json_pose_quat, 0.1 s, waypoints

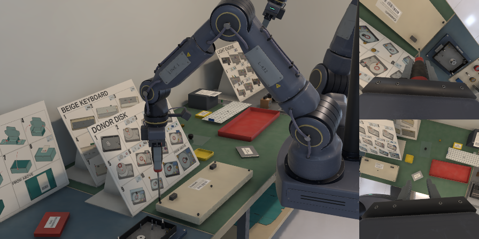R 328 -327 464, 39 5 -92, 15 -99 1, 38. L 495 230 170, 1 0 -100, -43 90 0, 29. Base. Camera -45 1360 754, 36 -87 -34, -93 -37 -2
{"right": {"position": [0.328, -0.327, 0.464], "rotation": [0.012, -0.977, -0.075, -0.199], "gripper": 0.038}, "left": {"position": [0.495, 0.230, 0.170], "rotation": [0.004, -0.219, 0.976, 0.001], "gripper": 0.029}, "base": [0.000, 0.000, 0.000]}

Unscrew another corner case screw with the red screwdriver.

{"right": {"position": [0.327, -0.327, 0.463]}, "left": {"position": [0.495, 0.230, 0.165], "rotation": [0.001, -0.256, 0.967, 0.000], "gripper": 0.000}}
